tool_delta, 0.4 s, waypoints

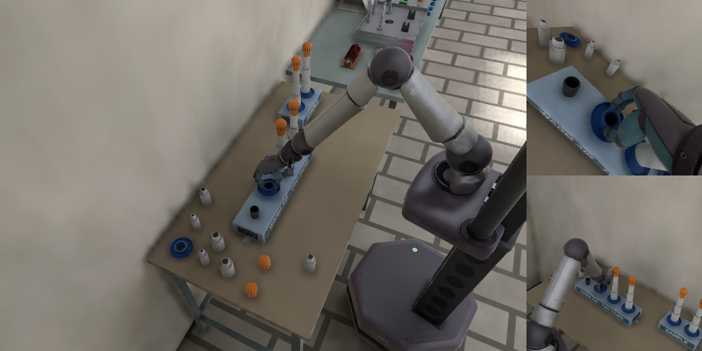R -39 1034 822, -2 100 -6, -97 -1 23, 34, tips 15 21 124, 24 71 125, 7 70 125, -10 42 56, -22 41 51. Base. Camera 1884, -4 77 64, 100 6 0

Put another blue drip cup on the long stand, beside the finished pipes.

R499499512500500500485t506545480i496475492m499480491r500500500l501499501
